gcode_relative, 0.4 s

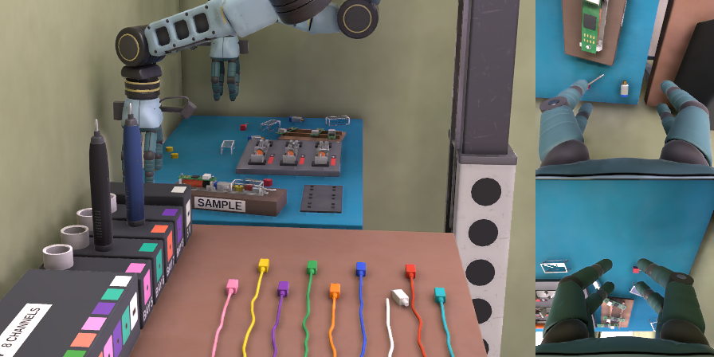R 441 -267 97, 0 -1 -100, 0 -100 1, 31, tips 18 -24 131, 19 24 131, -19 24 131, -19 -23 131. L 512 295 73, 3 1 -100, -7 100 0, 95, tips 19 55 131, 19 -56 132, -19 -56 132, -19 56 132. Base. Camera 160 1763 526, 9 -95 -30, -100 -9 0

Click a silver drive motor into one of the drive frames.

T1 G91 G1 X0.0 Y0.0 Z0.0 A0.0 B0.0 C0.0 S31.0
T2 G91 G1 X-0.1 Y0.2 Z-0.6 A0.0 B0.0 C0.0 S59.8
T2 M100 (thumb) 0.0 -17.9 -13.5
T2 M100 (index) 0.0 15.0 -9.2
T2 M100 (middle) 0.0 13.7 -9.3
T2 M100 (ring) 0.0 -14.7 -9.3
